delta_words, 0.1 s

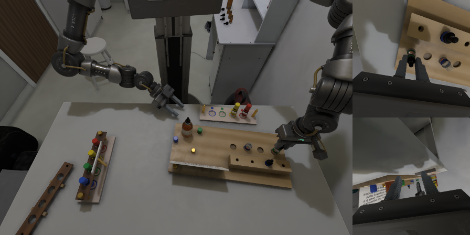R 3 641 458, 75 53 -41, 48 0 88, 48. L 394 591 249, 0 100 0, -100 0 8, 20. Base. Camera 666, -1 84 54, 100 1 0

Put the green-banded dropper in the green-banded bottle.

R near 1 L right 1 down 3 cw 27 close 20 B500500500
